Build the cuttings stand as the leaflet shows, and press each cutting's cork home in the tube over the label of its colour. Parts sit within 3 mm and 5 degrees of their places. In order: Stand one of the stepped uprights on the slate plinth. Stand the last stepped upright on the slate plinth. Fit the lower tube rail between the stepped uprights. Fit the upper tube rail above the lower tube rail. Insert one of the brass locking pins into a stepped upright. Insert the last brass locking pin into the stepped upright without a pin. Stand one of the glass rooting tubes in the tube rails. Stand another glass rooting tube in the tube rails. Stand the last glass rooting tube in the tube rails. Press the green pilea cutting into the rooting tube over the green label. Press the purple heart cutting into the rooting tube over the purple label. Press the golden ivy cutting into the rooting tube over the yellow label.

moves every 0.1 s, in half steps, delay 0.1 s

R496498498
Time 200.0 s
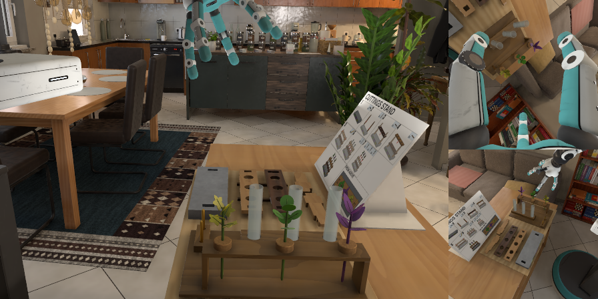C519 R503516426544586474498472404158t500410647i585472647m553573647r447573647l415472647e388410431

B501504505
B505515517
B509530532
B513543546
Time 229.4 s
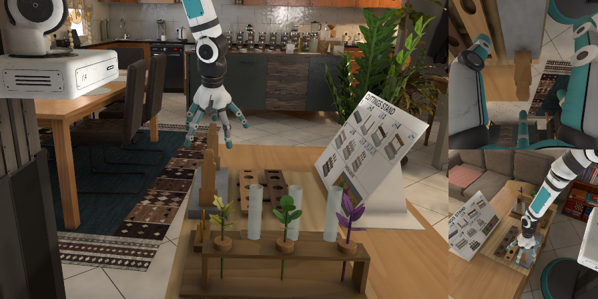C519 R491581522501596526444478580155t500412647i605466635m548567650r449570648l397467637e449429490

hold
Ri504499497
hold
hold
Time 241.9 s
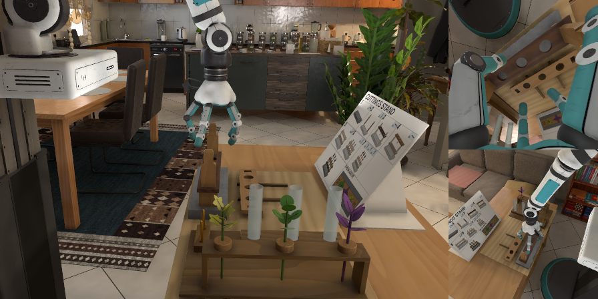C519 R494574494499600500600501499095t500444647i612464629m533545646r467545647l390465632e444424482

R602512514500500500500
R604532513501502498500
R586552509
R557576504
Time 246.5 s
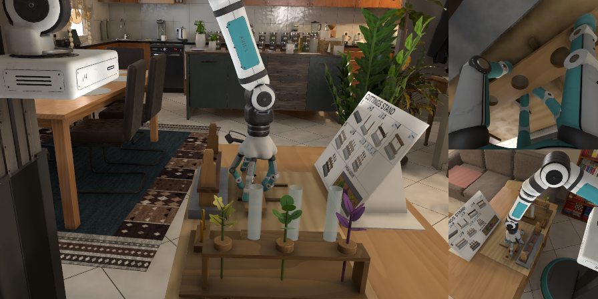C519 R523612497501600500600499499046t500458646i605466636m513522645r487522645l396466637e475459487

R498416499i494502504r506482491l506502504
R496404498
R496396498
R497394497i494502504m494482491r505481491l506502504
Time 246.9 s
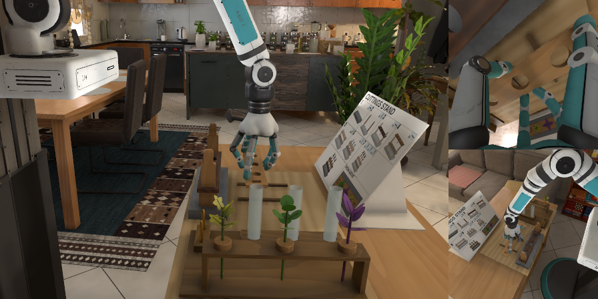C519 R523595497501600500600499499046t500458646i604466637m513522645r487522645l396466637e468447486

R488398497
R469404495501500503500
R444424492
R420452487
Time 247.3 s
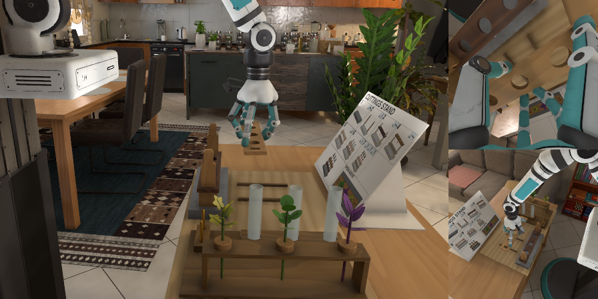C519 R520573497501600500600499499046t500458646i603466637m513522645r487522645l397466637e455432483

R406478485500500504500
R402492484i494502504m495481491r504481491l506503504
R418506487
R442518491
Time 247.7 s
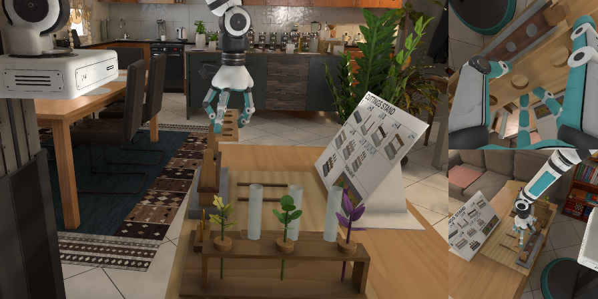C519 R502567495499600500600501499046t500458646i603466637m513522645r487522645l397466637e443423481

R468520494499498502500
R486510496
R495500497499500502500t500526489i494502504m496482491r503481491l506502504
hold
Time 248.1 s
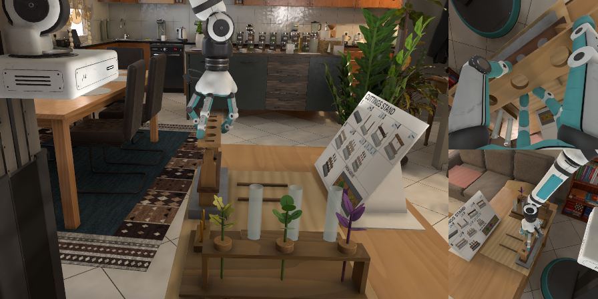C519 R494571494498600500600502499046t500458646i603466637m513522645r487522645l397466637e441422481

hold
R497508497502502501500
R497518497
R499522497t500527489m497482492r503481491
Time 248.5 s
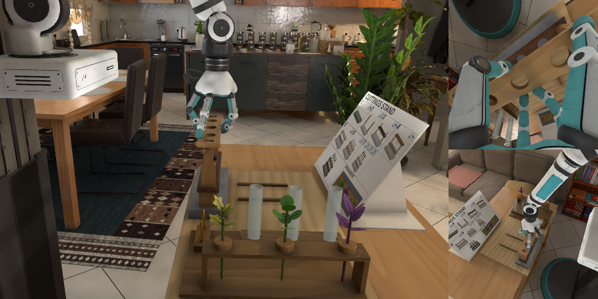C519 R493572494497600500600503498046t500458646i603466637m513522645r486521645l398466637e443423482

R498522499
R496524498
R496526498
R499528497
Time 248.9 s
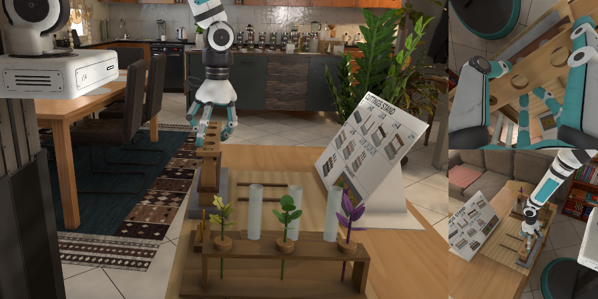C519 R493577494497600500600503498046t500458646i603466637m514522645r486522645l398466637e446425482

R499526497m498482492r502481492
R498516499
R496504498
hold
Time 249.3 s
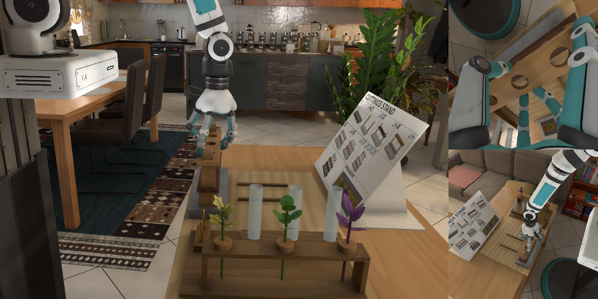C519 R494582494497600500600503498046t500458646i603466637m514522645r486521645l397466637e450428483

hold
Rt500520493i496502503m495488495r505488495l504502503
Rt500507498i498501501m500495498r500495498l502501501
Rt500499500i499500500m501500500r499500500l501500500
Ri499500500m501500500r499500500l501500500
Ri499500501m501500500r499500500l500500501
Rt500500499i501500500m501500500r499500500l501501501
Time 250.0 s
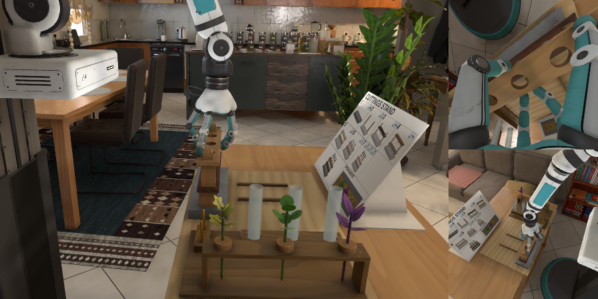C519 R494582494497600500600503498050t500455646i603466636m514523645r486523645l397466636e450428483

Rt500498500i499501501m502502500r498502500l501501501
Rt500493500i502500499m507508500r493508500l498500499
Rt500489500i505499496m514516500r486515500l495499496
Rt500493501i506498495m512513501r488514501l494498495
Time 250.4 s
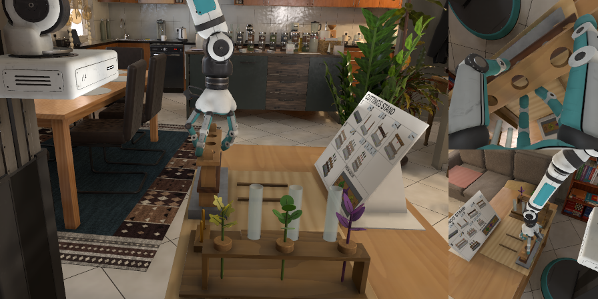C519 R493582494497600500600503498061t500451646i605466636m518528645r482528645l394466635e450428483

Rt500498501i507498494m507508501r493509501l496499496
Rr497503501l496499496
Rt500502500
Rt500503500
Rt500503500
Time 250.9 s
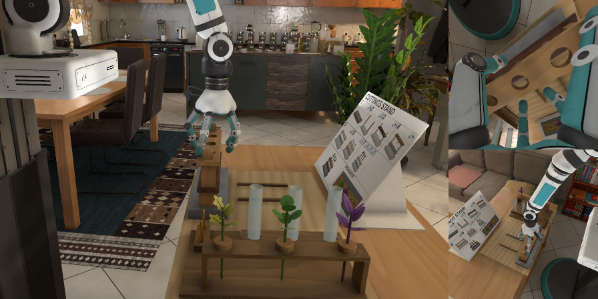C519 R493582494497600500600503498082t500448647i613463629m528538646r472539647l393466635e450428483

Rt500503500
Rt500503500
hold
R499496497
R499478497
R499456497
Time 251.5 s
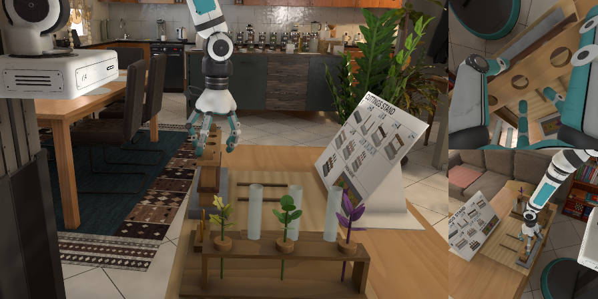C519 R494581494497600500600503498080t500451647i613463629m528538646r472539647l393466635e450428483

R496434494500494496500
R496426489498484490500
R497430483496472485500
R497440479494464480500
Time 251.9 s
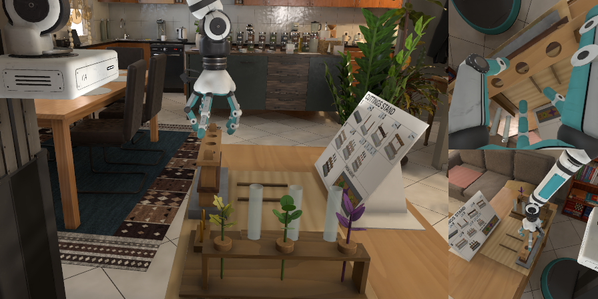C519 R494568492502600499600498506080t500451647i613463629m528538646r472539647l393466635e440421481

R498454479494466480500
R497468483496474485500
R498482490497486492500
hold
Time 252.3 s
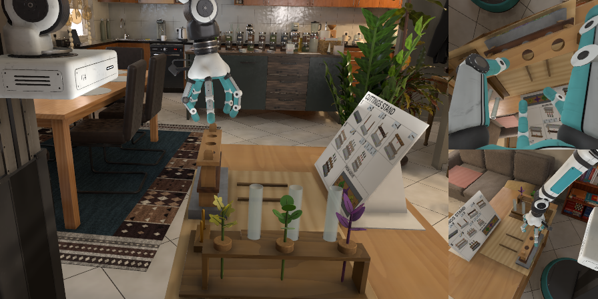C519 R493559489515599497595486528080t500451647i613463629m528538646r472539647l393466635e427415478

hold
hold
Rt500498500i499500501m502502501r499502500l497499497
Rt500488503i492502507m508510503r493510503l503501502
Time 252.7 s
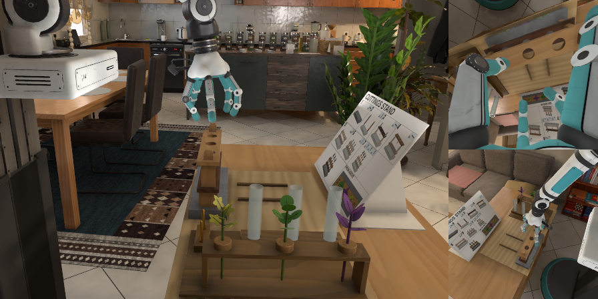C519 R494559489516599497595486529080t500451647i613463629m528538646r471539647l393466635e426414478

Rt500474503i483506513m516522503r484522503l511503507
Rt500467500i477508515m520527500r480527500l517505509
Rt500474498i480507511m517524497r483524497l514504507
Rt500484497
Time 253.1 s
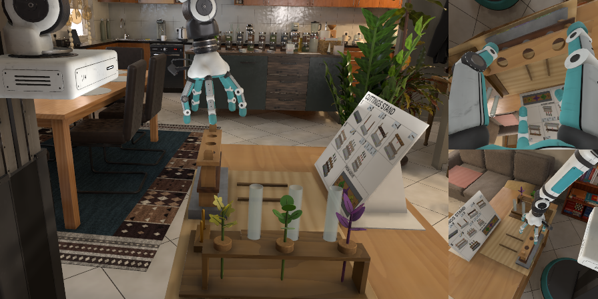C519 R494559489516599497595486529140t500421649i594470643m546563649r454563650l409470645e426414478

Rt500492498
hold
Rt500499499
B498499500
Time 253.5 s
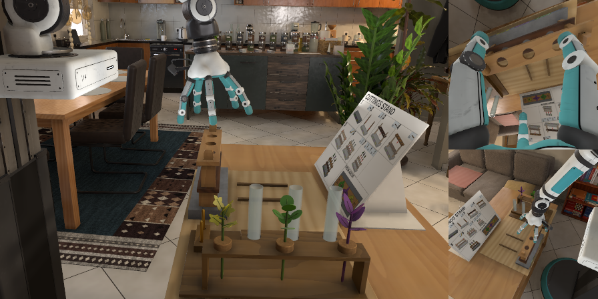C519 R494559489516599497595486529158t500409647i586472646m552572647r447573647l414472647e426414478

B492495500
B484490500
B475484500
B466479501
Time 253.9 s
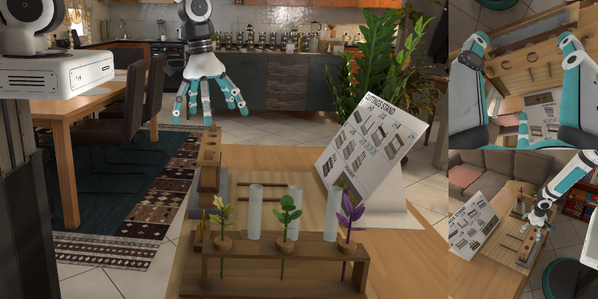C519 R488559485516599497595486529158t500410646i586472647m552572647r447573647l414472647e419414474

B459475501
B453471501
B448468500
B444466500
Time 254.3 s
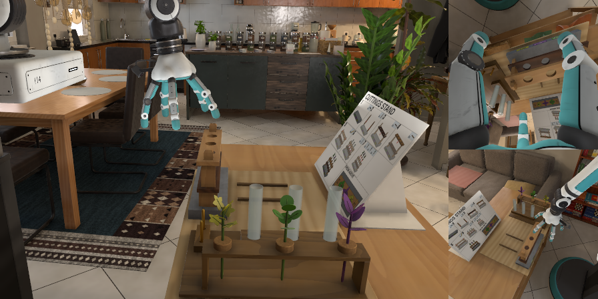C519 R471559476516599497595486529158t500410646i586472647m552572647r447573647l414472647e405414466

B442464501
B441463501
B441464501
B443465501
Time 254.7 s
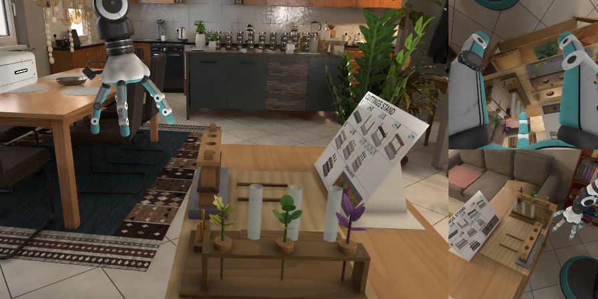C519 R445559461516599497595486529158t500410646i586472647m552572647r447573647l414472647e381414451

B446466501
B450469500
B456473500
B463477501
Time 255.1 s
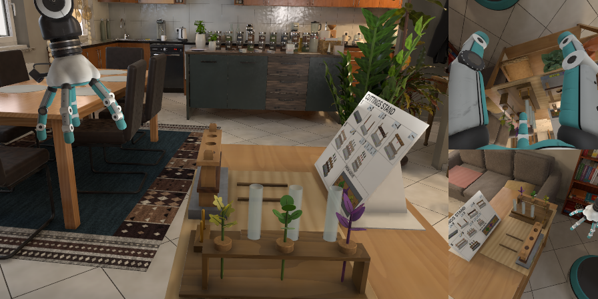C519 R422559448516599497594486529158t500410646i586472647m552572647r447573647l414472647e357414438

B470481501
B478487500
B487492500
hold
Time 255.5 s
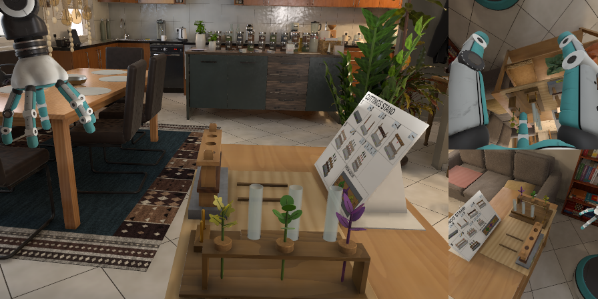C519 R410559441516599497594485530158t500410646i586472647m552572647r447573647l414472647e344414430

hold
hold
hold
hold
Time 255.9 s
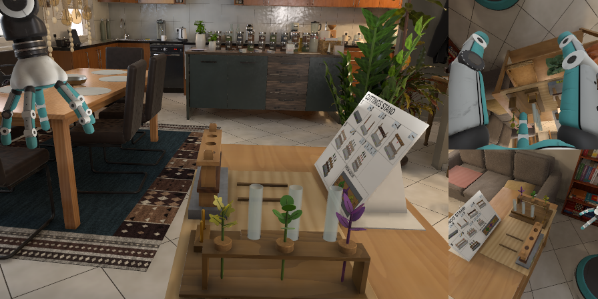C519 R411559441516599497594486530158t500410646i586472647m552572647r447573647l414472647e343414429

R524508496501496498500t500501500i499500500m500499500r500499500l501501500
R557522495500494496500t500505500i496501500m498497500r502497500l504502500
R584532495501490494500t500508500i493502500m496494500r504494500l507503500
R597536494501488494500t500510500i491503500m494493500r506492499l509503499
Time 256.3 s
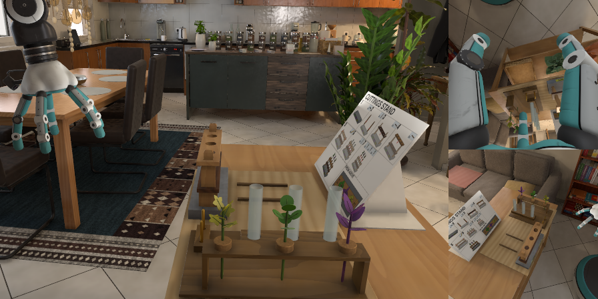C519 R418562440518598497593484533157t500413647i583473647m551570647r449570647l417473647e348416430

R602538494499488493500t500510500i490503500m494492500r506492499l510503499
R600538493500488491500t500508500i490503500m494492500r506492500l510503500
R600536493501488489500t500506500i490503500m494491500r506492500l509503500
R603536492500488491500t500505500i490503500m494491500r506492500l510503500
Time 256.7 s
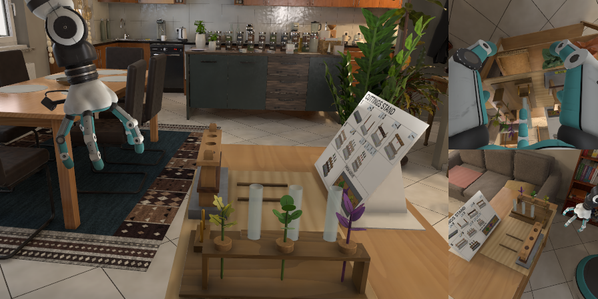C519 R440571439522598499589480541132t500425647i570477647m543560647r456560647l430477647e365426431

R602536494502488492500t500506500i490503500m494491500r507491500l510503500
R602538494502488492500t500507500i489504500m494491500r507491500l511503500
R602536494500488491500t500508500i489504500m493491500r507491500l511503500
R600538493500488491500t500508500i489504500m493491500r507491500l511504500
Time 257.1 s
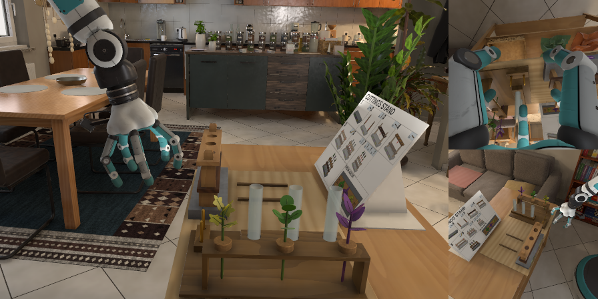C519 R463579438527596502584476549109t500433647i558481647m536549647r465549647l442481647e379439430

R597540494501488489500t500508500i489503500m493491500r507491500l511504500
R590542495500490491500t500508500i489503500m493491500r507490500l511504500
R563546496501492494500t500509500i489503500m493491500r507490500l511503500
R534544498t500510500i489504500m493491500r507490500l511503500
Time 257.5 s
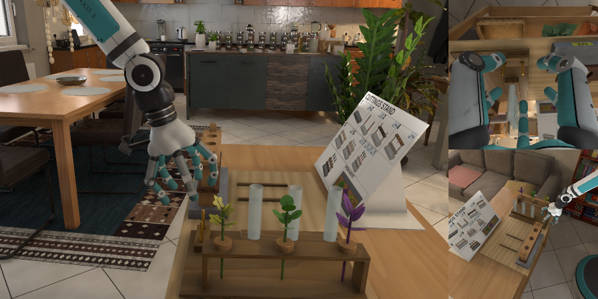C519 R483589436531595503578472555084t500444647i545485647m528538647r473538647l455486647e391454429

R512526497t500510500i489504500m493490500r506491500l511504500
R503506499t500510500i489504500m493490500r506491500l511504500
Rt500511500i489504500m493490500r507491500l511504500
Rt500511500i489504500m493490500r507490500l511504500
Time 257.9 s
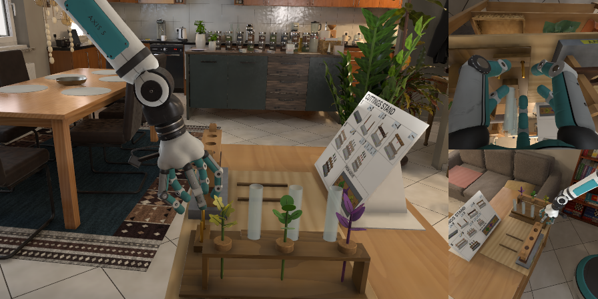C519 R486594436532595504578471556053t500459647i530490647m518525647r481526647l470490647e394461428

Rt500511500i494502500m496494500r504495500l506502500
Rt500511500i494502499m496494499r503495499l506502499
Rt500511500i495501499m498497499r503496499l505501499
Rt500504499i498500499r501498499l502500499
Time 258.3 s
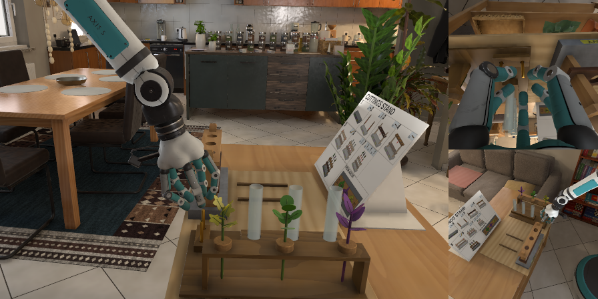C519 R486594436532594504578471556034t500471647i523493647m513518647r486520647l477493647e394461428

Rt500506497i489503495m493491495r507490495l511503495
Rt500502500i499500500m499499500r500499500l501500500
Rt500503501m501501501r499501501
Rt500502501
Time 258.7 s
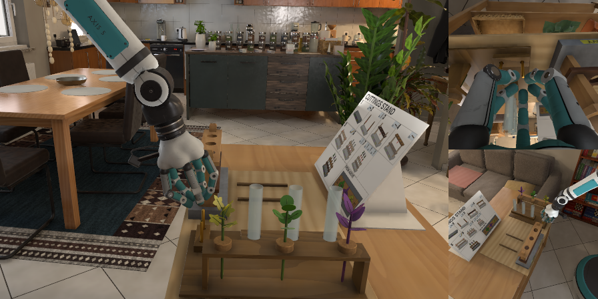C519 R486594436532594504578471556023t500477646i517494645m510514645r489514645l483494645e394461428

R503508499498500499500t500506497i492503496m495493496r505493496l508503496
R510530502495500497500t500501500i501500500m501501500r500501500l499500500
R513542501494500499500r499502501
R509540500l495499503
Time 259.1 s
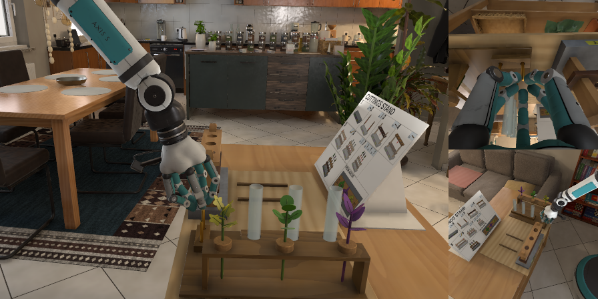C519 R488599437533594501577472557022t500480646i518494645m511515645r489515645l482494645e396467430

R503526497
Ri501500501
hold
hold
